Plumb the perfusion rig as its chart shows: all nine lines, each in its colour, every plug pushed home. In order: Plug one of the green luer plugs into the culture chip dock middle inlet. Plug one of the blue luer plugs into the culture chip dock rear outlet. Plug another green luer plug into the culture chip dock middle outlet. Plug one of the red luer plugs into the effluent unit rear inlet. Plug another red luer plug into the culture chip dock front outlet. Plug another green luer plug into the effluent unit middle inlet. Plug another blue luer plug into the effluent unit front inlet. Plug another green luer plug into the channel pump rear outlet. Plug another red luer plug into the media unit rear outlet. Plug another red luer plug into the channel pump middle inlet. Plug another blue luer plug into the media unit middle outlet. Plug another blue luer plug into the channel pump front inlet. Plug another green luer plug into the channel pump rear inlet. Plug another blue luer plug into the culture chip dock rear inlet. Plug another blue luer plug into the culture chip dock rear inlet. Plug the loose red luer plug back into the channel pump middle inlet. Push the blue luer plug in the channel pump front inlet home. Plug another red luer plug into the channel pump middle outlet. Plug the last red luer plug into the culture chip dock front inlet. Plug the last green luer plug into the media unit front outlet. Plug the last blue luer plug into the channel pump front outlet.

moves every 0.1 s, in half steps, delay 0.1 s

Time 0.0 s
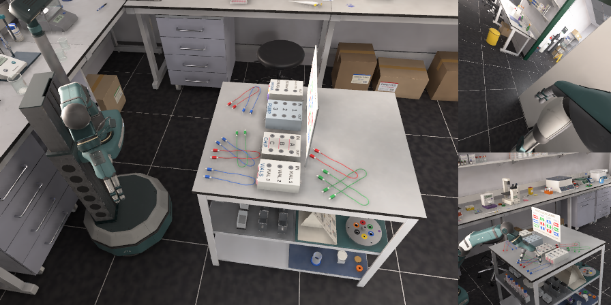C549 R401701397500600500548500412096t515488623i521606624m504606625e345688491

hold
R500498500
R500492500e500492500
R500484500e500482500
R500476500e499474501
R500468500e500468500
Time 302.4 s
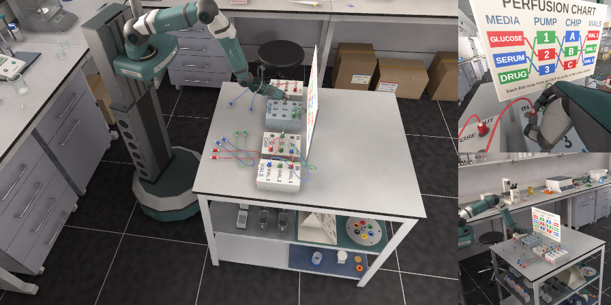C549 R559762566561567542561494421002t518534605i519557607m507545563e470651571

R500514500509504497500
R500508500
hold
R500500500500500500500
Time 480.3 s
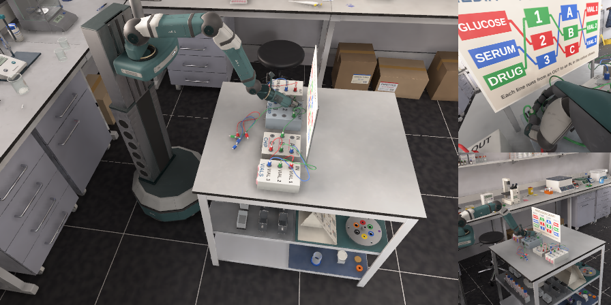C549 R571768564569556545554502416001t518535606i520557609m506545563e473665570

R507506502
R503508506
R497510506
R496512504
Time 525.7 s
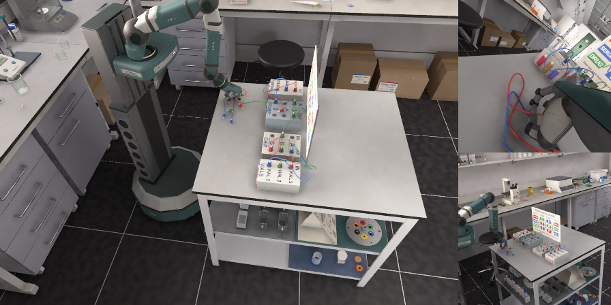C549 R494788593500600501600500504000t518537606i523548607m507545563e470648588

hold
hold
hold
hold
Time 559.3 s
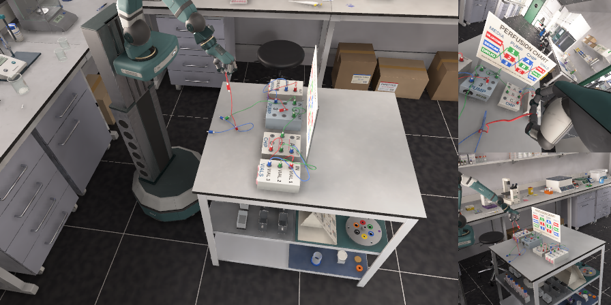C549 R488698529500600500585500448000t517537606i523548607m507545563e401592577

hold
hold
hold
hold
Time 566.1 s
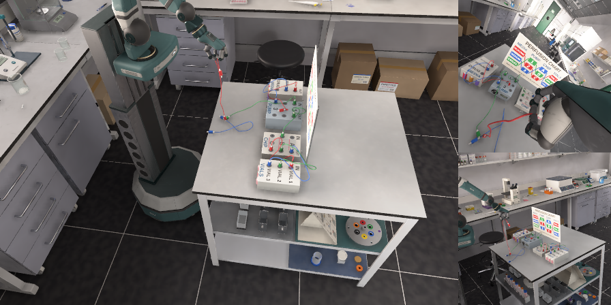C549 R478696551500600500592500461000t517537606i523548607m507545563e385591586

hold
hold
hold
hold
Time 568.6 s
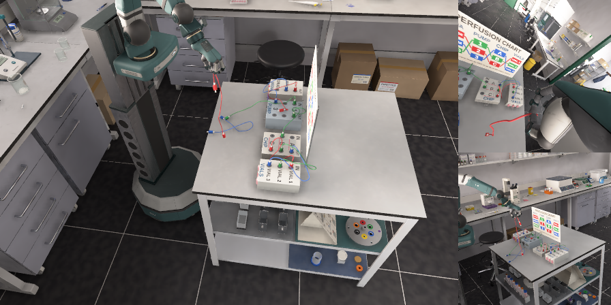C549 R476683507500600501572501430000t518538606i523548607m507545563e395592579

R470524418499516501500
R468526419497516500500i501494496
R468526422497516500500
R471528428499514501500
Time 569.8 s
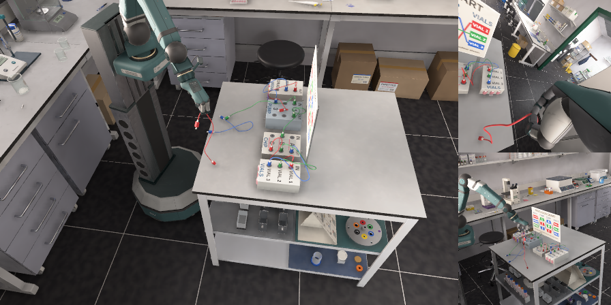C549 R466704479500600500556500417000t517537606i520549607m507545563e407597558

R511554543500494500500
R511554543500492500500
R511554543500492500500
R514556545500492500500
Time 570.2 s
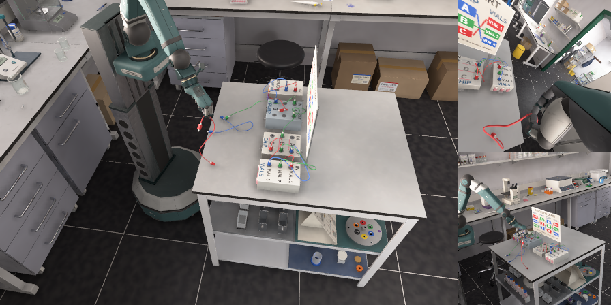C549 R467716487500600500560500420000t517537606i520549607m507545563e411599556

R516560545500492500500
R518562544500490500500
R518562544500490500500
R519562545501490499500
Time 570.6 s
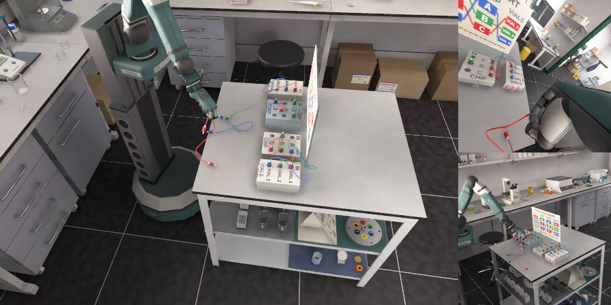C549 R470728496499600500565500424000t517537606i520549607m507545563e417602552

R519564545501490499500
R522564540500490500500
R524566536500490500500
R528568529500490500500
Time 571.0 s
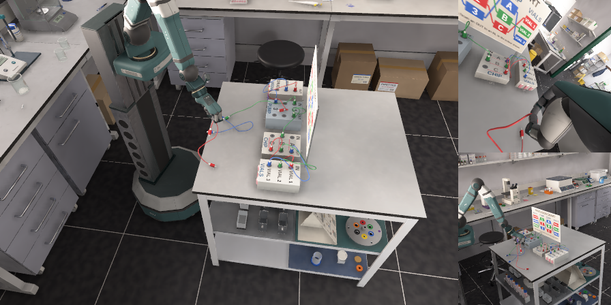C549 R474743505499600500571501430000t517537606i520549607m507545563e428610546

R529570524500492500500
R531570520500492497500
R531568520500492497500
R528564512500494500500
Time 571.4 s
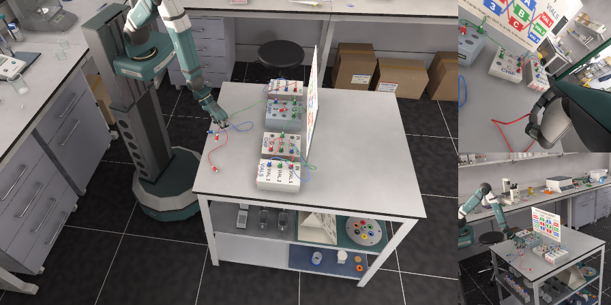C549 R479756509500600500575500434000t517537606i520549607m507545563e437619542

R527562502500496500500
R523556489
R519552479
R516548473500502500500
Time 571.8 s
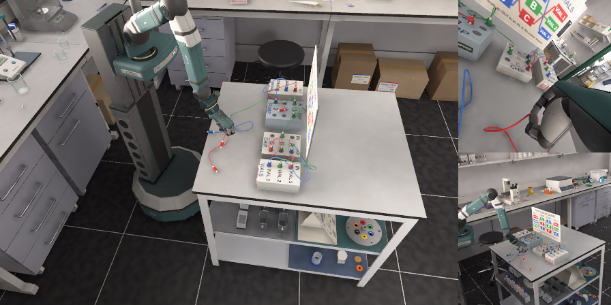C549 R485769510500600500577501436000t517537606i520549607m507545563e445630538

R513544473500504500500
R510532479
R506520486
R502508493
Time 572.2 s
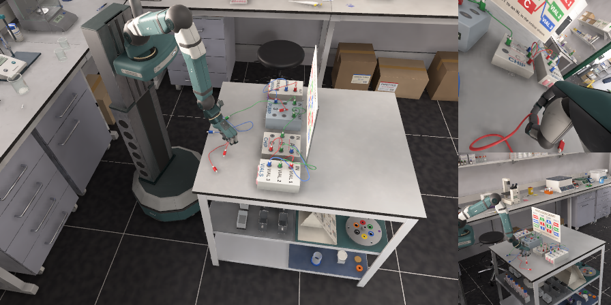C549 R488778504499600501576501435000t517537606i520548607m507545563e448640534

R499504499
R500500500
hold
hold
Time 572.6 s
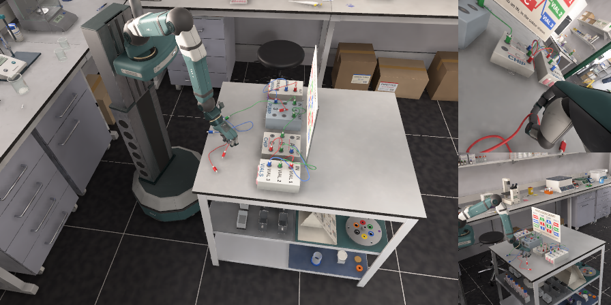C549 R488779504499600500576501435000t517537606i520549607m507545563e448641533

hold
R501506499
R506512497499496501500
R511522494496492501500
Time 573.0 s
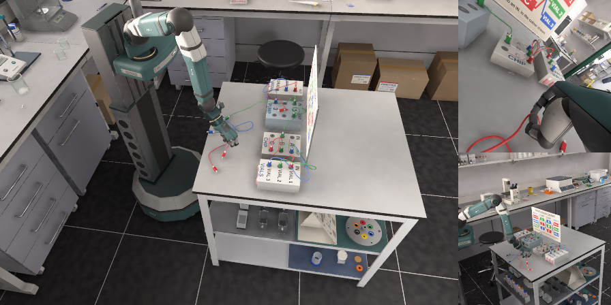C549 R488780504499600500576501435000t517537606i520548607m507545563e448641533

R516528490494490503500
R516534490496490504500
R516532490496490504500
R513526493494492503500
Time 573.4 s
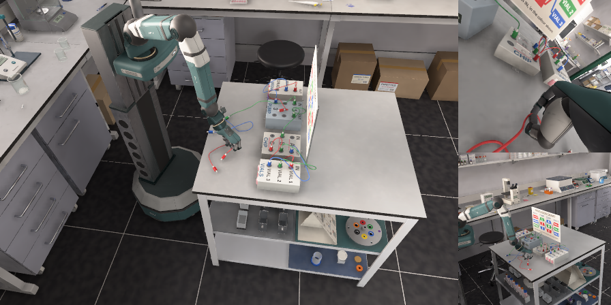C549 R491786502497600497580501440000t517537606i520548607m507545563e451647532

R507516496
R503508497499498501500t500500499i500502499m500500502
R501502499t499490501i498517501m500499504
Rt498482501i496527501m500499509
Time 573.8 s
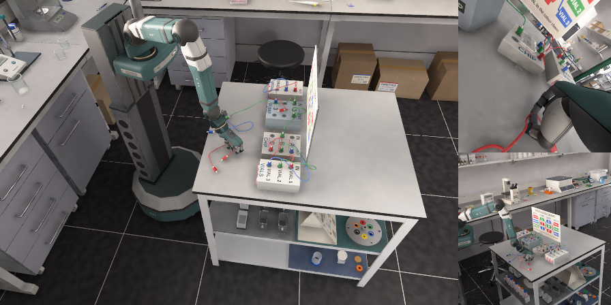C549 R493789501495600495582501443000t517537606i520550607m507544564e452651532

Rt499482501m500500506
Rt498489500i498513499m499500506
Rt499495499m499500504
Rt500498500
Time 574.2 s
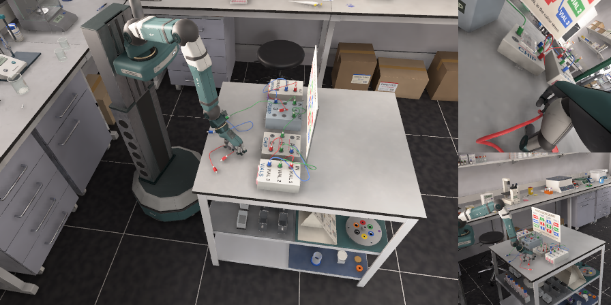C549 R493789501496600495582501443027t515518607i516576608m506544572e452651532

Rt501499500m500500501
hold
hold
hold
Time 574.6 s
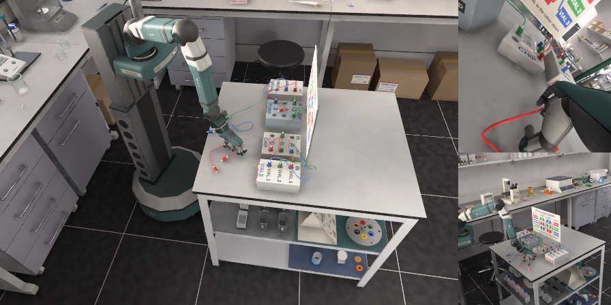C549 R493789501496600495582501443029t516517607i516577607m506543574e452651532

hold
hold
R499492501497498500500
R496484504496496501500
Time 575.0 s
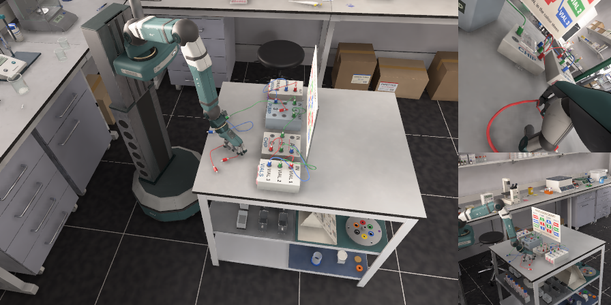C549 R493789501496600495582501443029t516517607i516577607m506543574e452651532

R494470506494492503500
R491460508493488504500
R491452508491486506500
R491454508491486506500
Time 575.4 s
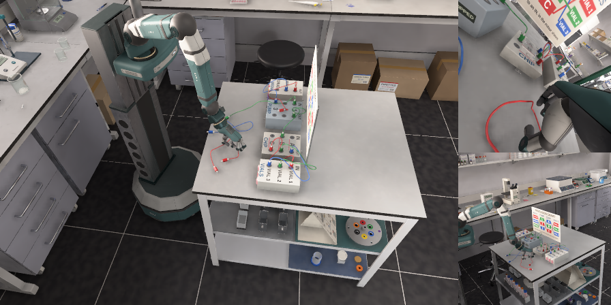C549 R491782502494599489586500449029t516517607i516577607m506543574e451646533

R493464507494488506500
R496478504496492504500
R499490501
hold
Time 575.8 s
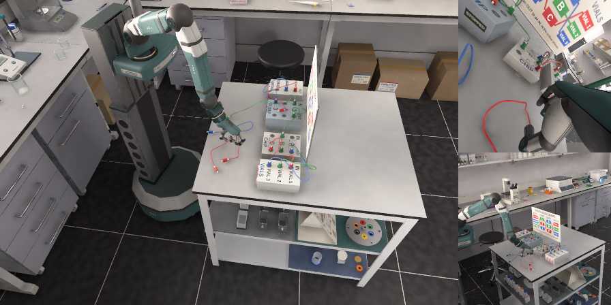C549 R490776503492598485589500455029t516517607i516577607m506543574e449638536

hold
hold
hold
hold
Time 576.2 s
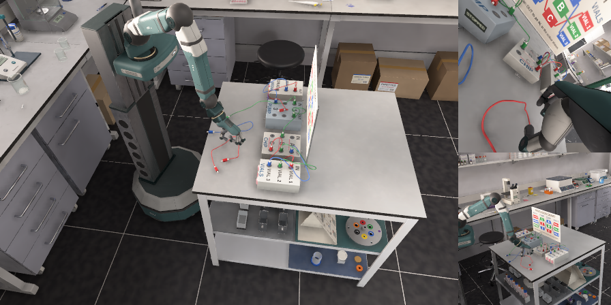C549 R490775503492599485589500455029t516517607i516577607m506543574e448638536

hold
hold
hold
hold
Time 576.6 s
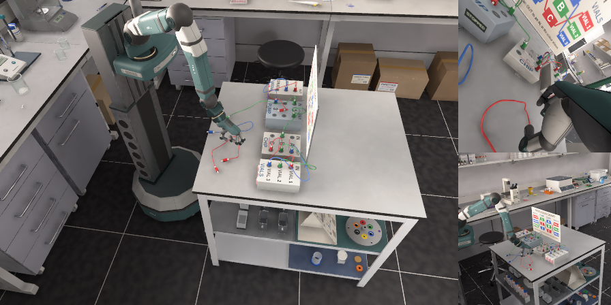C549 R490775503492599485589500455029t516517607i516577607m506543574e448638536

hold
hold
R496492504t501504500i501496501
R490486507501504499500t501506500i501490501
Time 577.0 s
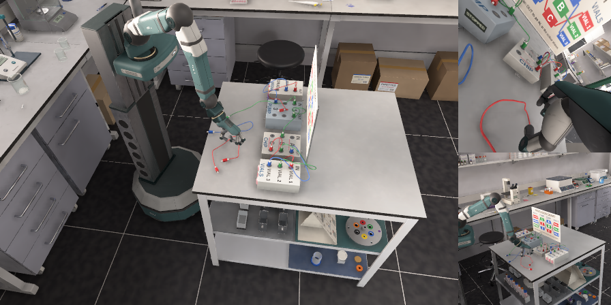C549 R490775503492599485589500455028t516517607i516577607m506543574e448638536

R480478514504512493500i501495500
R471476519507518487500i500495500
R466480525509524483500i500497500
R463486525510528479500t500501500
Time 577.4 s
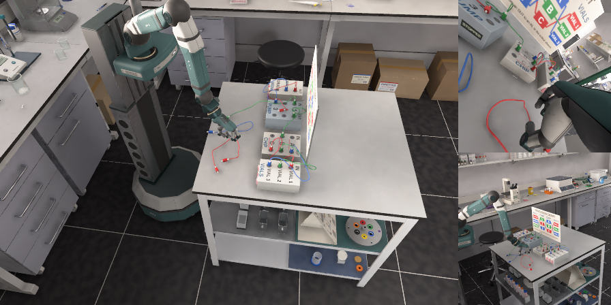C549 R485771507497599489585497447019t517523607i517569608m506543574e446634537

R461492526512530478500t500503500
R461494526514530478500t500500499i500499499
R460496528514530478500t500502499i501497499m500500499
R460498528513530476500t500503500i500499500m500500501
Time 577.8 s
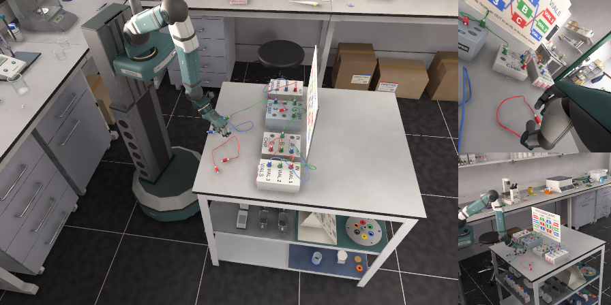C549 R478769513512599497570490429016t517524606i517567608m506543574e445632536

R461502529513530476500t500502500i500498500m501500500
R461504529513528476500t500501500i499501500m500500501
R460508531513528476500i500501500
R460508531514528475500
